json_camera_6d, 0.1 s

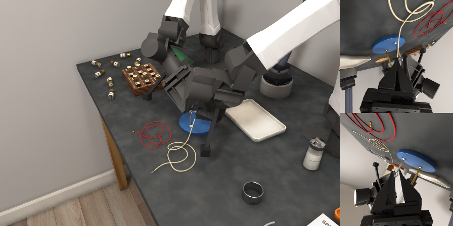R 38 -12 835, 49 81 -33, 47 7 88, 15. L 76 9 793, -20 5 98, -90 -40 -17, 0. Camera 556, -6 -80 -60
{"right": {"position": [0.038, -0.012, 0.835], "rotation": [-0.730, 0.589, 0.347, 0.473, 0.068, 0.879], "gripper": 0.015}, "left": {"position": [0.076, 0.009, 0.793], "rotation": [-0.383, 0.915, -0.128, -0.901, -0.401, -0.167], "gripper": 0.000}}

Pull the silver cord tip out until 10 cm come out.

{"right": {"position": [0.041, -0.011, 0.833], "rotation": [-0.729, 0.590, 0.349, 0.474, 0.067, 0.878], "gripper": 0.015}, "left": {"position": [0.073, 0.009, 0.795], "rotation": [-0.383, 0.915, -0.128, -0.901, -0.401, -0.167], "gripper": 0.000}}
